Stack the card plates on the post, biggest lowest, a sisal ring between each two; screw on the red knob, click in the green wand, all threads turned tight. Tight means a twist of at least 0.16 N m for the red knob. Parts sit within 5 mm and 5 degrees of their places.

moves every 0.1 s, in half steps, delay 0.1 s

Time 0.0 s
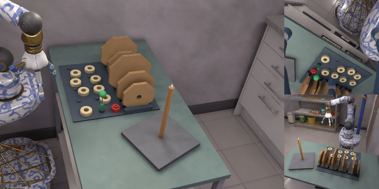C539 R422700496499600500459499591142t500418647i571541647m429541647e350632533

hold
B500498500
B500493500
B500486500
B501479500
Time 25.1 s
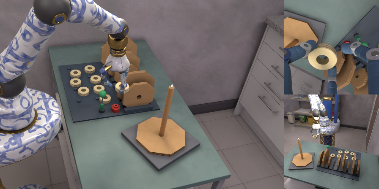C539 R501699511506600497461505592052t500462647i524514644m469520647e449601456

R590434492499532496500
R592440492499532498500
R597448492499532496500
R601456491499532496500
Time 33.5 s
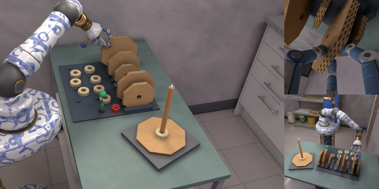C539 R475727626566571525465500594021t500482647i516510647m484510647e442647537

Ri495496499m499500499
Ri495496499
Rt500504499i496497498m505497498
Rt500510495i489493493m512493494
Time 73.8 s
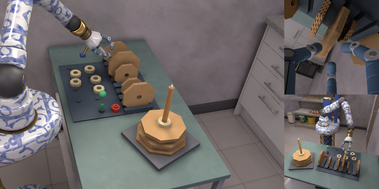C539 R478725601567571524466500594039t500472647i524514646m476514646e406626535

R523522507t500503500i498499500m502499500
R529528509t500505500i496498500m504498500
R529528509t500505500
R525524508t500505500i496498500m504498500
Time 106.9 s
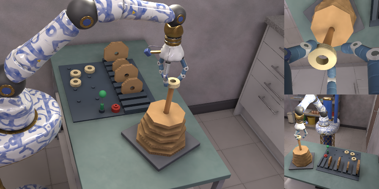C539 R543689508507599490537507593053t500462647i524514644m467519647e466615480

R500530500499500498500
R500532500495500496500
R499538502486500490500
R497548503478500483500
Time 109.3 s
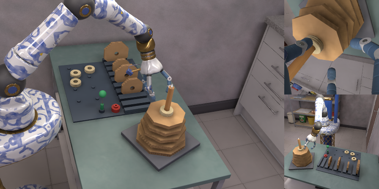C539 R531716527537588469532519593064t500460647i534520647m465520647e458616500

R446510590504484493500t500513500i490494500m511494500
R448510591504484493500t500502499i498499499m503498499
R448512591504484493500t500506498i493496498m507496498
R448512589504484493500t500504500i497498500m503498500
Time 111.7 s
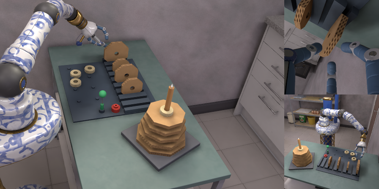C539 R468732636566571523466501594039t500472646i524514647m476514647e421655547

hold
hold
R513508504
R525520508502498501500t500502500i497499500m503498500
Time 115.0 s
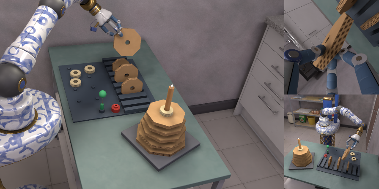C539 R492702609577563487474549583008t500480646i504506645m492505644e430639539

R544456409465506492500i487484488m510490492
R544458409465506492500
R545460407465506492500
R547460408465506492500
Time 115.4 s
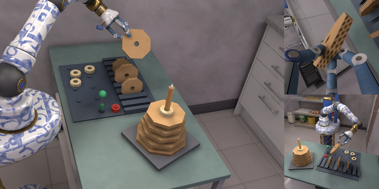C539 R504691586580550468481572566008t500480646i504505645m492505644e432630533

R545462407465506492500
R545464407465504492500
R545464405463506491500
R545466405464506489500t500518491i488484489m509490493
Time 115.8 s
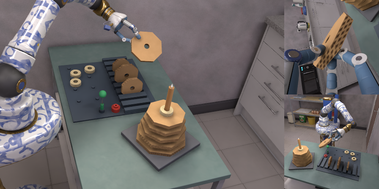C539 R514682566582534454489588546008t500480646i504505645m492505644e434624528

R545472405463504491500
R545476405463504491500
R544484403465506492500
R544492403467506490500
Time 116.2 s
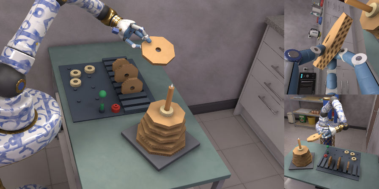C539 R525676544582514445497598520008t500480646i504505645m492505644e436620524

R543504400469504491500
R538516403473504494500
R528524421480504496500t500519491i489483489m508490494
R519526443489502497500
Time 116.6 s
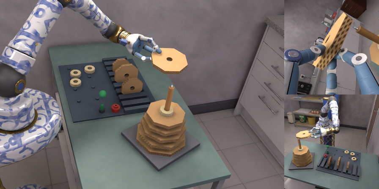C539 R534678524581498441503600501008t500480646i504505645m492505644e441622523

R509516469494500498500
R503504490
hold
hold
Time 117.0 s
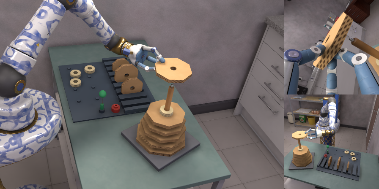C539 R535681520581496441503600498008t500480647i504505645m492505644e442623523

hold
R501512484499500504500i490483489m507490494
R504526468500500506500
R505528462502500509500
R505528464502500509500e515496486
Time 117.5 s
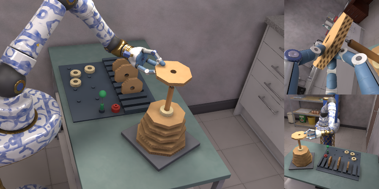C539 R536684516581499441500600498008t500480647i504505645m492505644e443622522

R503528478
R502528492
R500526500t501520490i490482490m506490495
R500522500t500515493i490490493m505493496
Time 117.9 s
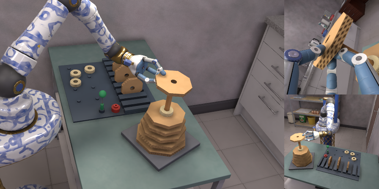C539 R536691512581501441497600498008t500480647i504505645m492505644e446625522

R495516503t500505498i497495498m502497499
R492512506t500499500i501500500m500501500
R497510503t500499500m499501500
R502510499t500499499i502501499m498501499
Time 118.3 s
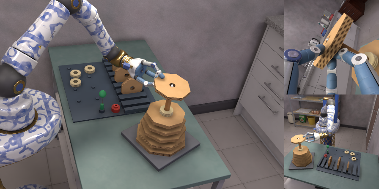C539 R536694512581501441497600498012t500477647i506506646m491506644e446627524

R501512498t500498499i502501499
R501514498t500495500i507503500m493503501
R501526498507500506500t500490500i518509501m486507502
R501538498511500512500t500493500i517507501m487507502
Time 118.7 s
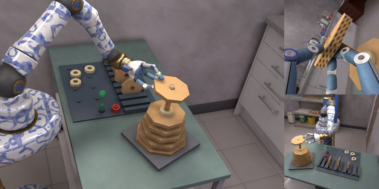C539 R536697512581502441497600499020t500474647i510508646m487508644e448629524

R501546498516500517500t500498500m491505502
R503552497517502520500t500502500
R503554497517502520500t500503500
R503554497518500518500
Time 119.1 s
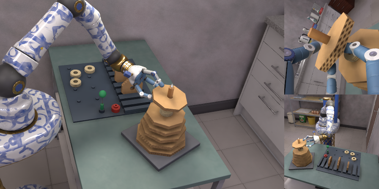C539 R536709512579519442484598510041t500470647i524514646m476514646e451629522

R503544497516500515500
R501534498513500512500
R500518500508500509500
hold
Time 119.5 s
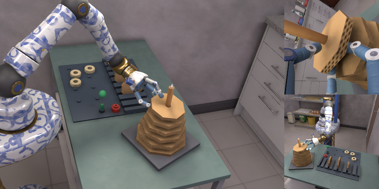C539 R536718511576533444474594520041t500471647i525514646m476514647e453629520

hold
hold
R481498513
R460496528
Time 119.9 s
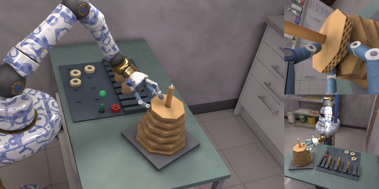C539 R536718511576534444473594521041t500471647i525514646m476514647e453629520

R444494540502496507500
R434494547504490516500
R424496550505486525500
R417500554508484530500t500497500i503501500m497502500
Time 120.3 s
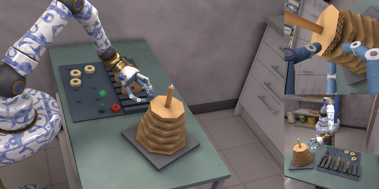C539 R520718522575544451461590520041t500471647i525514646m476514647e445622520

R412506555509484532500t500492500i507504500m492504500
R412508555509484532500t500487500i512507500m488507500
R413510553509484532500t500486500i513508500m487507500
R415514554509484532500t500490500
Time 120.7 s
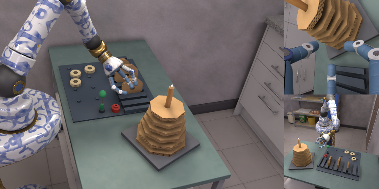C539 R500720534568563463439577519066t500459647i535520647m465520647e439613515

R414518556509482534500i505503500m495503500
R416520556509482534500
R420524557509484532500
R422530558509484532500
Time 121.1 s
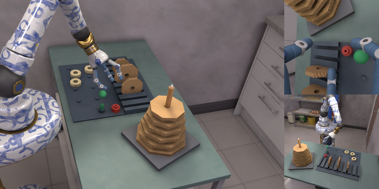C539 R483724544557578474422561514076t500454647i540523647m460523647e437611513

R423534560509482534500
R426538559509482534500
R430544560509482532500
R432548561511482533500
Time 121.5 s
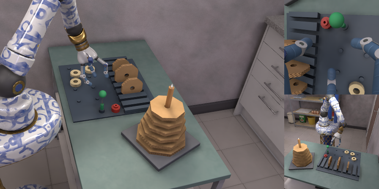C539 R464734559537592486408538504076t500454647i540523647m460523647e439614515

R433550561511484533500
R435550562509484532500
R435552562509482532500
R436552558509482532500
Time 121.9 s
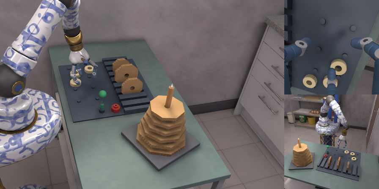C539 R448745572516599494401515493076t500454647i540523647m460523647e446623521

R448544547508486528500
R462534535508490521500
R480518519
hold
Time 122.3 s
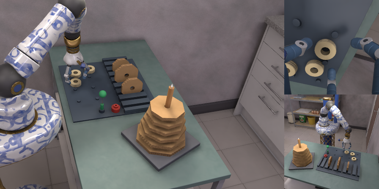C539 R438752580501600499401501485076t500454647i540523647m460523647e451632524

R500500500501500502500
hold
hold
R501522498
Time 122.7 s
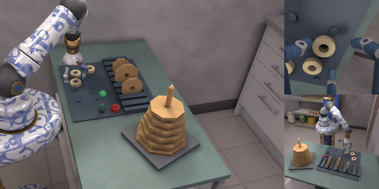C539 R438752580500600499401500485076t500454647i540523647m460523647e451632524

R501542498t500503500i498499500m503499500
R502546499t500509500i493496500m507496500
R500538500t500502500i498499500m502499500
R500522500t500505499i493496499m507496499
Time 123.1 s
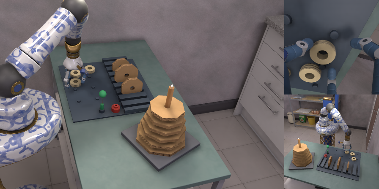C539 R439762580500600499401500485066t500459647i536521647m464521647e452638527

Rt500504500i497498500m503498500
Rt500505500i496498500m504497500
Rt500501500i499499500m502499500
R500496500t500503499i495497499m507495498
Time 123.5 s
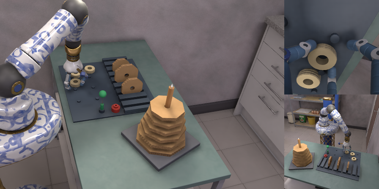C539 R439763580500600499401500485061t500461647i533519646m467520647e452638528

R501482498t500505498i493496498m509494497
R505466497500504500500t500506499e505478483
R521454487501516498500t500508499i495497499m507493499e508468473
R539450474499526498500
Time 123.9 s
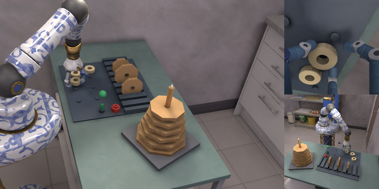C539 R441756578501600500400501491053t500462646i526515645m470520646e453633524

R553444464501532498500m505491499
R561440458501534498500m506491498
R566438455499536498500
R568438454499536498500
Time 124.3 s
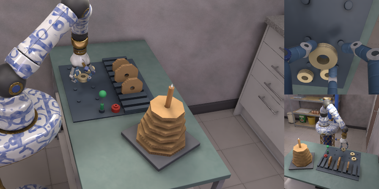C539 R452745571502600500401502513052t500462647i524514644m470520647e455622513

R569438452501536498500t500506499i501500501m505491498
R569436452501536498500i501501501m504491498
R569438450499536498500i501501500
R569438450499534498500t500505498i501501500m504492498
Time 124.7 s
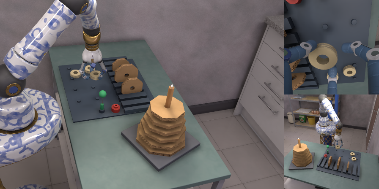C539 R467731561504600500408504540053t500462647i525514645m469520647e454613500

R569438450499534496500
R569438450499534496500t500507498i500499500m505492498
R568438449501534498500i499499500m506492498
R568438449501534498500m506491498
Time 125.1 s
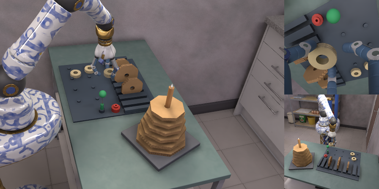C539 R483717550506600499422506563054t500462646i525514645m469519647e452606489

R569438450499534498500
R568438449499534498500
R568440447501534498500
R569442446501534496500
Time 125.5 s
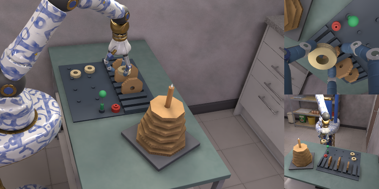C539 R499703539507600497442506581053t500462646i525514645m469519647e450603482

R571444446499534496500
R571444446499534498500
R573446445501534498500
R576450443501536496500
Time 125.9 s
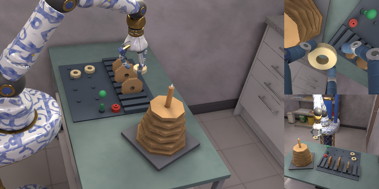C539 R517689526508600496468507595053t500462646i525514645m469519647e452603479

R577458444499536496500
R579464445499534498500
R584474444499534498500
R583484446501534496500
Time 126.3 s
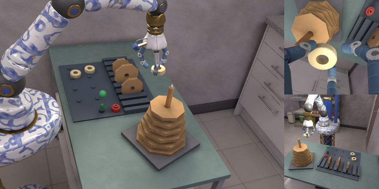C539 R535681514509599493495507600053t500462646i525514645m469519647e460609478

R572496457501528496500
R554504468499522496500
R528504483
R507500496
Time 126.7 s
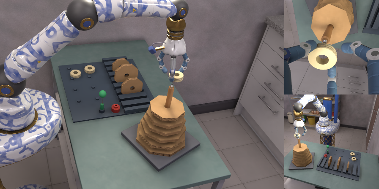C539 R547681507510599492512507599053t500462646i525514645m469519647e467616478

R500500500500500500500
hold
R500500500
R496500499
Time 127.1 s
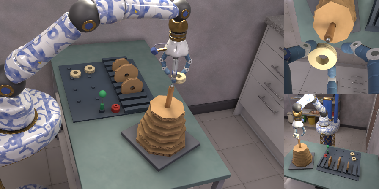C539 R547681507509599492512507599053t500462646i525514645m469519647e467616478

R484510499
R471522498
R476528497
R490534499
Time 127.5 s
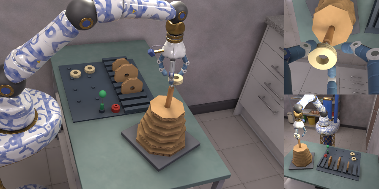C539 R543684507510599492512507599053t500462646i525514645m469519647e464612477

R500534500
R500532500
R500530500499500498500
R500532500496500493500
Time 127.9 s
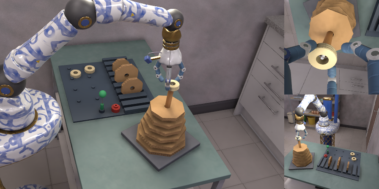C539 R543693507510599492512507599053t500462646i525514645m469519647e465613477

R499536502488500486500
R498542501482500478500
R498548501479500473500
R496550501479500473500t500506499m504494498
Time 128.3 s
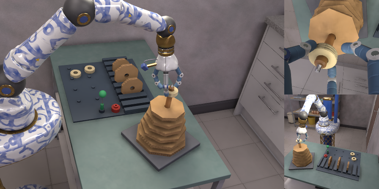C539 R543701507522596482513515598053t500462646i525514645m469519647e461611482

R497544503484500476500t500502500m501498500
R497534503488500484500t500499500m499500500
R498520501494500492500t500499500i501501500m499500500
Rt500498500i502501500m499501500
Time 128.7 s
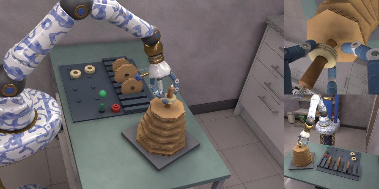C539 R543709507536589473516523596055t500460647i525514645m467520647e459612489

Rt500498500i503502500m498501500
Rt500494500i507504501m495503500
Rt500493500i513507501m493503500
Rt500496500i512507501
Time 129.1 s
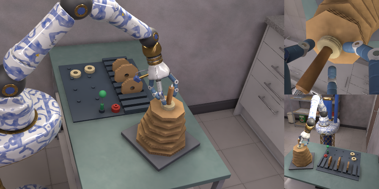C539 R543710507537589473516523596067t500455647i532518646m463522647e459612489

hold
R498498501
R486488511
R472480525501498498500
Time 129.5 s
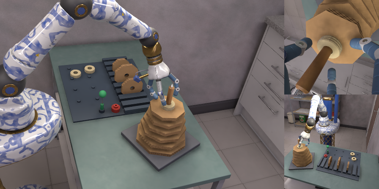C539 R542709507537589473516523596076t500453647i539522646m460523647e458611489

R459490546502492494500
R452508563504488493500t500503500i498499501m502498500
R446520576507486492500t500508500i493496501m507495500
R444524583507484490500t500512500i490494500m510494500
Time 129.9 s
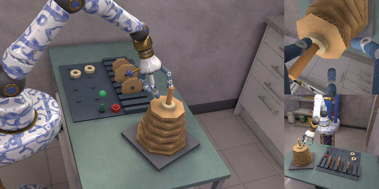C539 R533709518543588478511520597074t500455647i539522647m461523647e451607493

R442526587507484490500t500512500i489494500m511494500
R444528590509484492500t500512500i490494500m511494500
R444530590509486492500t500504499i495497499m505497499e481508536
R442532587507486492500t500501500i498499500m502499500
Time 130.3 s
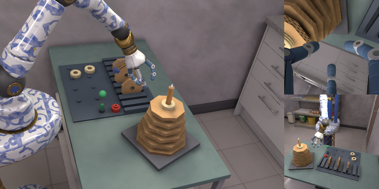C539 R520714538551585488500514599045t500470647i527515647m473515647e445608501

R444530588507484490500t500501499i498499499m502499499
R444530588509484490500t500506499i494497498m506496498
R445532586509484490500t500500501i499500500m501500500
R445532586507482490500t500502500i497498499m503498499
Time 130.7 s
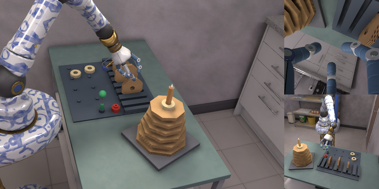C539 R506722559559581501488507599036t500473646i522513645m478513645e439612512

R444532588510480488500t500499501i502501501m499501501
R447532586510480488500
R447534584510480488500
R449536585510482488500
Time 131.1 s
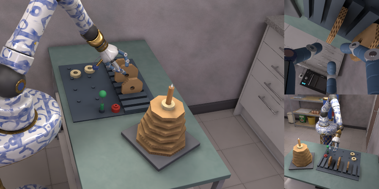C539 R495729576564576514475503597039t500472647i524514646m477513646e431618524

R460530571507486490500
R470522551506490493500
R484510526503494497500
R495502509
